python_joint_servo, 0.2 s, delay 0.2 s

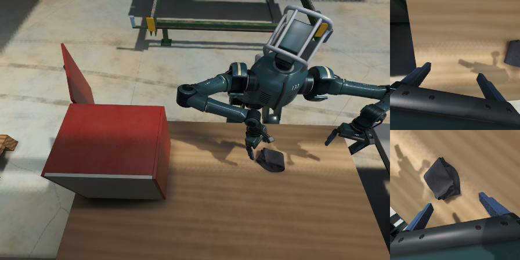R joints 115 52 -101 127 -80 65 -157, 388 -103 920, 23 35 -91, 80 -60 -3, 110. L joints 119 72 -94 126 103 -93 41, 376 273 961, 24 -6 -97, -25 -97 0, 110. Torso joints 251. Base. Camera 821 -413 1819, -50 0 -87, -4 100 2
right.servo_j([2.014, 0.901, -1.756, 2.223, -1.390, 1.128, -2.740])
right.gripper.move(0.110)
left.servo_j([2.085, 1.252, -1.634, 2.198, 1.792, -1.628, 0.708])
left.gripper.move(0.110)
torso.move(0.251)
base.move(0.000, 0.000, 0.000)

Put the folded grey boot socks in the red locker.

right.servo_j([1.895, 0.713, -1.740, 2.090, -1.439, 0.988, -2.935])
left.servo_j([2.084, 1.248, -1.636, 2.199, 1.789, -1.629, 0.714])
